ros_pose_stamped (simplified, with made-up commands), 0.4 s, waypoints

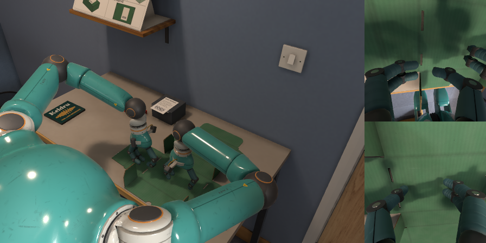R 458 -33 33, 1 5 -100, -1 100 5, 71, tips 0 -44 146, 12 44 147, -12 44 147. L 432 114 41, -6 -18 -98, 0 -98 18, 24, tips 0 21 129, 12 -20 130, -12 -20 131. Base. Camera -147 -479 871, 64 47 -61, 60 -80 2
right_pose: {position: {x: 0.4578, y: -0.0331, z: 0.0335}, orientation: {x: -0.006, y: 1.000, z: 0.025, w: 0.004}}
right_gripper: {position: 0.0706}
right_thumb: {thumb_x: 0.0000, thumb_y: -0.0438, thumb_z: 0.1456}
right_index: {index_x: 0.0115, index_y: 0.0439, index_z: 0.1466}
right_middle: {middle_x: -0.0115, middle_y: 0.0439, middle_z: 0.1466}
left_pose: {position: {x: 0.4321, y: 0.1137, z: 0.0405}, orientation: {x: 0.996, y: -0.001, z: -0.029, w: 0.088}}
left_gripper: {position: 0.0242}
left_thumb: {thumb_x: 0.0000, thumb_y: 0.0212, thumb_z: 0.1292}
left_index: {index_x: 0.0115, index_y: -0.0199, index_z: 0.1304}
left_middle: {middle_x: -0.0115, middle_y: -0.0204, middle_z: 0.1307}
base: {forward: 0.0000, left: 0.0000, turn_left: 0.000}

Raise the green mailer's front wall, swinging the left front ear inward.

right_pose: {position: {x: 0.4615, y: -0.0301, z: 0.0342}, orientation: {x: -0.005, y: 1.000, z: 0.002, w: 0.001}}
right_gripper: {position: 0.0713}
right_thumb: {thumb_x: 0.0000, thumb_y: -0.0449, thumb_z: 0.1450}
right_index: {index_x: 0.0115, index_y: 0.0438, index_z: 0.1467}
right_middle: {middle_x: -0.0115, middle_y: 0.0438, middle_z: 0.1467}
left_pose: {position: {x: 0.4324, y: 0.1199, z: 0.0418}, orientation: {x: 0.997, y: 0.000, z: -0.035, w: 0.071}}
left_gripper: {position: 0.0247}
left_thumb: {thumb_x: 0.0000, thumb_y: 0.0211, thumb_z: 0.1292}
left_index: {index_x: 0.0115, index_y: -0.0205, index_z: 0.1306}
left_middle: {middle_x: -0.0115, middle_y: -0.0202, middle_z: 0.1308}
